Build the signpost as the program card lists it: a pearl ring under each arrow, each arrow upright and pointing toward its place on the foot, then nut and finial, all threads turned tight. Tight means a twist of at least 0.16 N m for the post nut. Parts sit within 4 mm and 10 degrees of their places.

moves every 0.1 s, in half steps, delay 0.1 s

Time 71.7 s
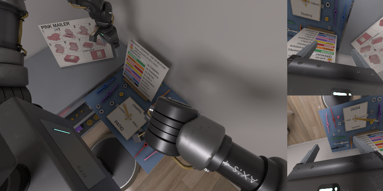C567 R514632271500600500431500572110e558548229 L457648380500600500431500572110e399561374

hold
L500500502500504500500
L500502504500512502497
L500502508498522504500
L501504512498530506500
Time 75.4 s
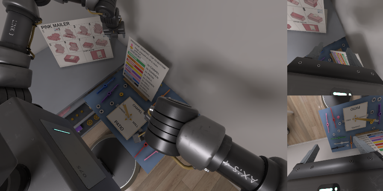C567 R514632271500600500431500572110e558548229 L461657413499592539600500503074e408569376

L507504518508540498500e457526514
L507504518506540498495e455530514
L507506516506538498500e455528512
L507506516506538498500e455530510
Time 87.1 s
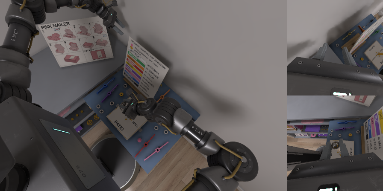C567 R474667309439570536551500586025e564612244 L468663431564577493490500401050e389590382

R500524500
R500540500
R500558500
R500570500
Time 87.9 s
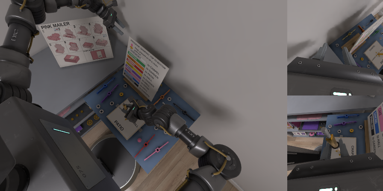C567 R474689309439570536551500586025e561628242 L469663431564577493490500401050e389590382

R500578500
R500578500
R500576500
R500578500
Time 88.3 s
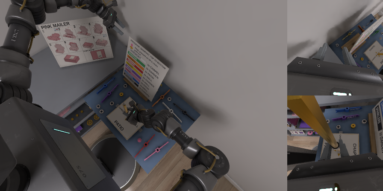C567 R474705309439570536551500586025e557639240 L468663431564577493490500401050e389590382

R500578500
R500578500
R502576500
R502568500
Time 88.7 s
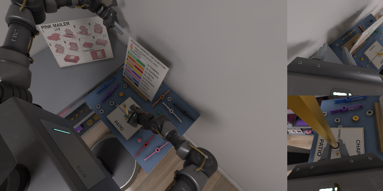C567 R474721309439570536551500586025e552648239 L468663431564577493490500401050e389590382

R502554500
R500538500
R502526498
R502516498
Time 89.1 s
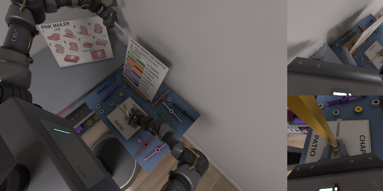C567 R474732309439570536551500586025e549653239 L468663431564577493490500401050e389590382

hold
R502502500500502498519
hold
hold
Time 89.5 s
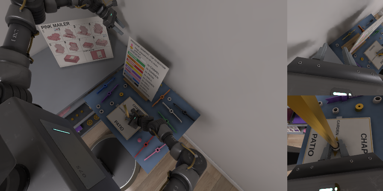C567 R474733309439570537552500586025e548653239 L468663431564577493490500401050e389590382

L500500500
hold
hold
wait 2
R510486493 L495498482
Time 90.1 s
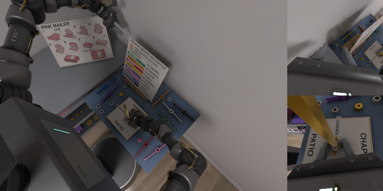C567 R474733309440571537552500585044e548653239 L468663431564577493490500401050e389590382

R523474485 L488494461
R535466482 L479490437
R537464482 L476486421
R551462491 L473486408
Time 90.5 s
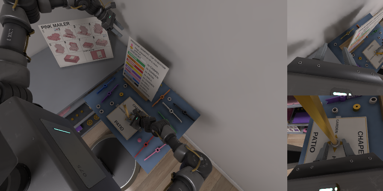C567 R480728306440571537552500585044e554649235 L466662422564577494490500401050e377588380

R566462499500502500500 L471486404
R582462506500506500500 L473488408
R594460511500506500500 L476488419
R599458513500506500500 L481492437
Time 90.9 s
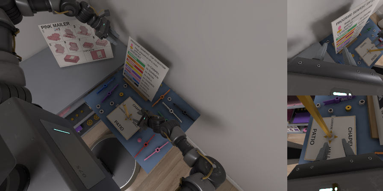C567 R494720306441571538554500584044e562640230 L460659403564577494490501400050e362589376

R603456513500506500500 L486494455
R601458513500506500500 L493496478
R603456515500508500500 L498498492
R603458513500508500500
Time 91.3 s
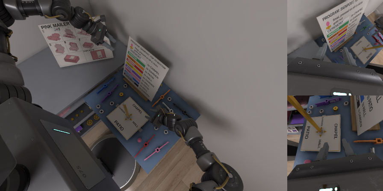C567 R515711309443571541558499582044e568631226 L458658396564577494490500400050e358589374

R603458513500506500500
R603456513500506500500
R601456513500506500500
R601456513500508500500
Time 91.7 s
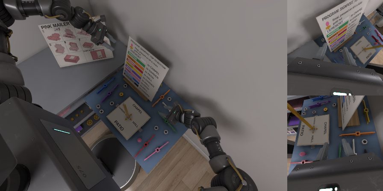C567 R536702312444571544562500579044e571623225 L458658395564577493490500401050e358589374

R603458513500508500500
R601458513500506500500
R599458513500506500500
R593460513500506500500
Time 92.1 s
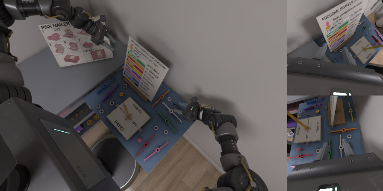C567 R557693315446570547566500576044e572615228 L458658395564577493490500401050e358589374

R584466510498506500500
R568470510
R546480506500504498500
R522490503
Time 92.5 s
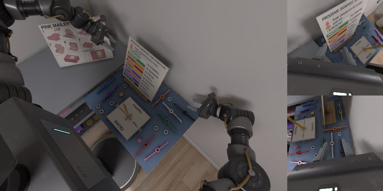C567 R573687318448571548568500573044e570611235 L458658395564577493490500401050e358589374

hold
hold
R500500500
hold
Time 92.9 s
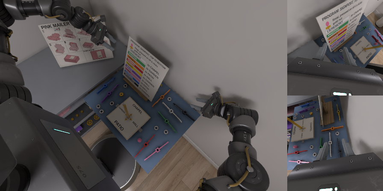C567 R575686318449571549569500573044e570611235 L458658395564577493490500401050e358589374

hold
R500502500 L500504500
R500512500e500510500 L500512498e500512500
R500526500e500524500 L500524498e500524500
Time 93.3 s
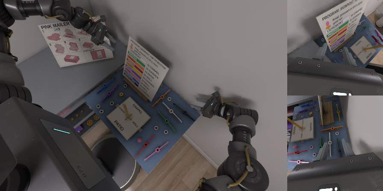C567 R575687318449571549569500572044e569612235 L458659395564577493490500401050e358590374

R498538500e500538500 L500536500e500536500
R500548500e498544502 L500548502e502542500
R500546500e498542502 L500546500e502540500
R500540500e498540502 L500540500e500538500
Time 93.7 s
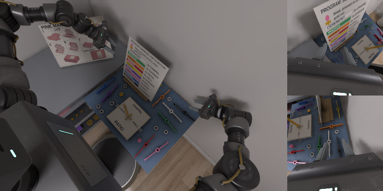C567 R575696318449571549569500573044e569620236 L458668396564577493490500401050e358598374

R500534500e500538500 L500534498e500536500
R500538498e500540500 L500538498e500540500
R500538500e502538498 L500538500e500540500
R500540500e500540498 L500540502e500542500
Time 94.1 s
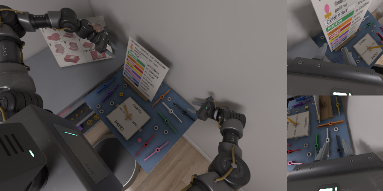C567 R575704318449571549569500573044e569628236 L458676395564577493490500401050e358606374

R500540500e500540500 L500538500e500540500
R500540498e500540500 L498540498e500540500
R500538500e500538500 L500538498e500538500
R500540500e500540500 L500540500e500540500
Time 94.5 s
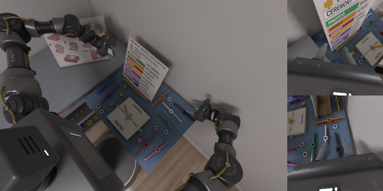C567 R575712318449571549569500572044e569636236 L458684395564577493490500401050e358614374

R500542500e500542500 L500542500e500542500
R500542500e500542500 L500542500e500542500
R500540500e500542500 L500540500e500540500
R500540498e500542500 L500540500e500542500
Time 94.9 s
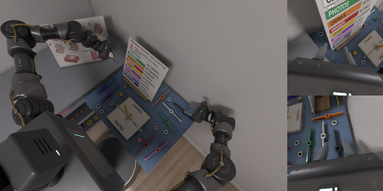C567 R575721318449571549569500573044e569645236 L458693395564577493490500401050e358623374

R500536498e502538498 L500536500e500540500
R500526500e504530496 L500526500e498534498
Le498520498
Re502504498 Le498506500
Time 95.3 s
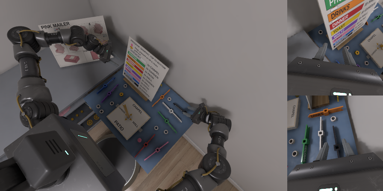C567 R575726318449571549569500573044e570651235 L458698396564577493490500401050e358630374

hold
hold
hold
hold
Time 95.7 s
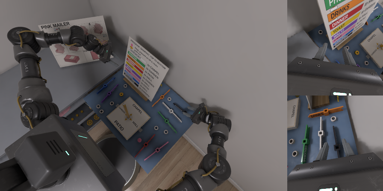C567 R575726318449571549569500573044e570651235 L458698396564577493490500401050e358629374

R500516500
R500530500
R500542498
R500542500
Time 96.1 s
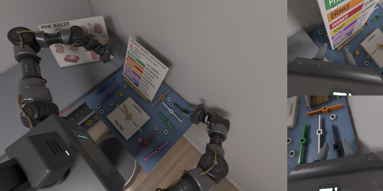C567 R575731318449571549569500573044e568654237 L458698395564577493490500401050e358629374

R500540500
R500534500
R500520500
hold
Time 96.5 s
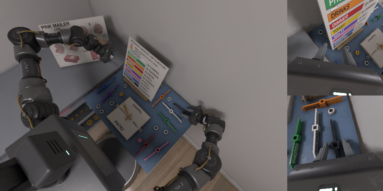C567 R575738318449571549569500573044e566659239 L458698396564577493490500401050e358629374

hold
R500500498500500500460
R500500498500500500460
R500500500500500500460
R500500500500500500460
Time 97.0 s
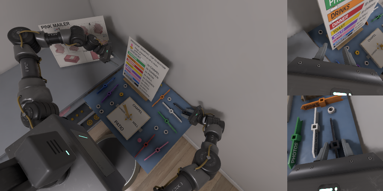C567 R575738318449571549569500573027e566659239 L458698395564577493490500401050e358629374

hold
hold
R500496500
R500482500
R500464500
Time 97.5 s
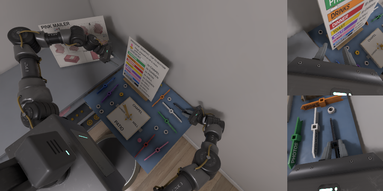C567 R575737318449571549569500573022e566658239 L458698396564577493490500401050e358629374

R496452498
R488446497
R476438495500500502500
R464428492
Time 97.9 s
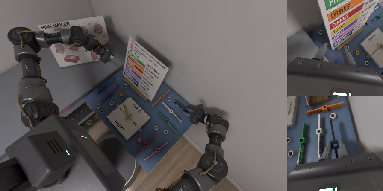C567 R573727318449571549569500572022e571651233 L458698396564577493490500401050e358629374

R450418489
R441410487500500500500
R437408487
R435408487
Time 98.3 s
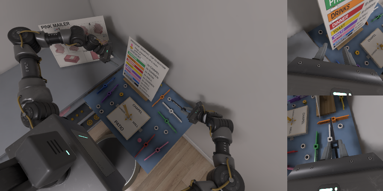C567 R563710315449571549569500572022e576641221 L458698395564577493490500401050e358629374

R431412486500500502500
R429414484
R425416484
R423416484500500500500
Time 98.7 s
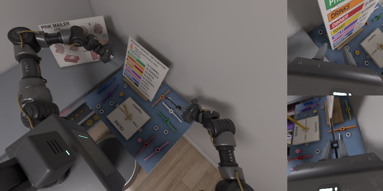C567 R549693312449571549570500572022e578633214 L458698396564577493490500401050e358629374

R421422484
R419424484
R417430484500502502500
R413432481
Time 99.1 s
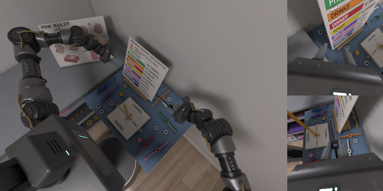C567 R533677309450571549570500571022e578627211 L458698396564577493490500401050e358629374

R409438481
R407444481
R403450481500500500500
R399458479
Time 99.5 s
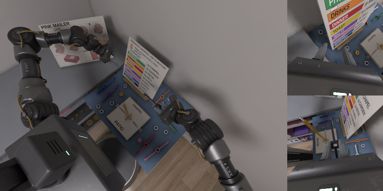C567 R514664305450571550571500571022e576620214 L458698395564577493490500401050e358629374

R393466478
R393476478500502502500
R399488481e473462551
R409494481
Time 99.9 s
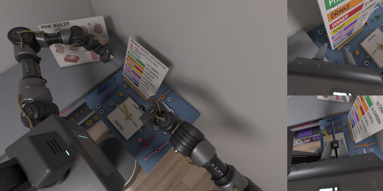C567 R492658300451571551572500570022e571612224 L458698395564577493490500401050e358629374

R431496484500500500500
R449496487
R472498493
R492500498
